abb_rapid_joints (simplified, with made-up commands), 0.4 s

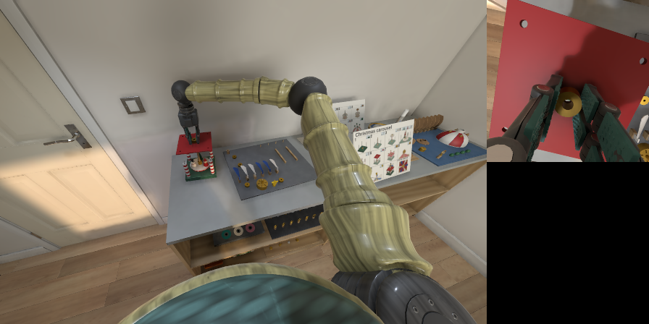R joints 104 24 76 80 104 84 -116, 858 -37 1021, 0 0 -100, -18 -98 0, 25. Torso joints 634. Base. Head -21 42. Camera 128 -30 1488, 69 -26 -68, -35 -94 0
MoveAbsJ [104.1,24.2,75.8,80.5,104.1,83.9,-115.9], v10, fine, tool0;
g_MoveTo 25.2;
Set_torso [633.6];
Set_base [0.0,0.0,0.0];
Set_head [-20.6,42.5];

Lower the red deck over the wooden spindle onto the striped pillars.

MoveAbsJ [103.8,24.2,75.7,80.5,103.8,83.5,-115.9], v20, fine, tool0;
g_MoveTo 17.2;
